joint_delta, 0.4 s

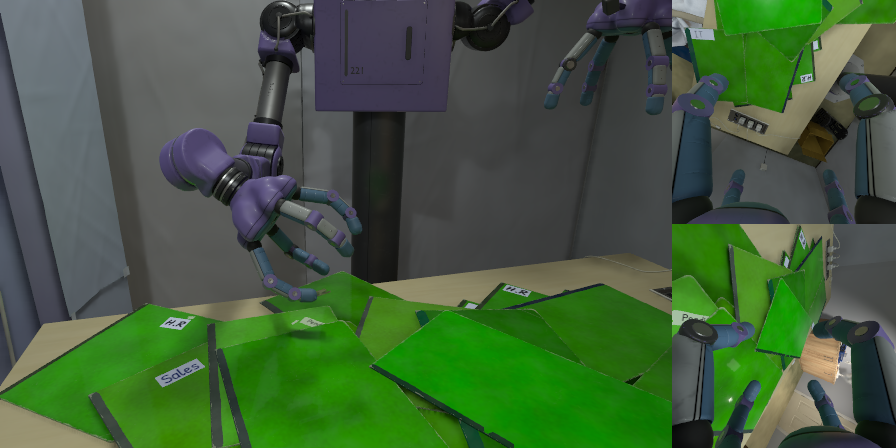R joints 23 6 84 -158 117 113, 630 -86 921, 9 82 -57, 75 32 58, 116, tips 0 -68 179, 68 0 179, 0 68 179, -68 0 179. L joints -4 134 120 -74 78 -89, 444 405 1160, 0 0 -100, 0 -100 0, 195, tips 0 110 179, 110 0 179, 0 -110 179, -110 0 179. Camera 1272 -30 1200, -94 -7 -32, -7 100 0

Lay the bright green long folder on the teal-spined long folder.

R502503501503504500502t500499500i501500500m500501500r499500500 L500501500501499500500
